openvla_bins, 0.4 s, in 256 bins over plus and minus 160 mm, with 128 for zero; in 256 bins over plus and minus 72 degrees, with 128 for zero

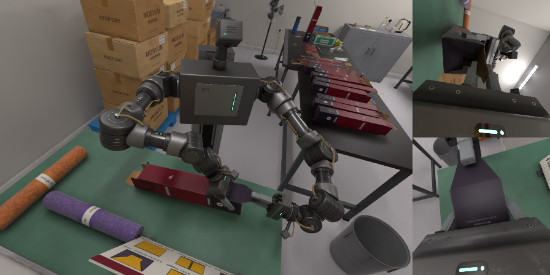R 107 233 749, 54 74 40, -32 62 -72, 85. L 175 223 710, -94 -34 11, 17 -70 -69, 21. Base. Camera 786, 9 -73 -68

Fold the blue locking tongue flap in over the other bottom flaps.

128 128 128 128 128 128 181 124 135 136 128 128 128 47 128 128 128
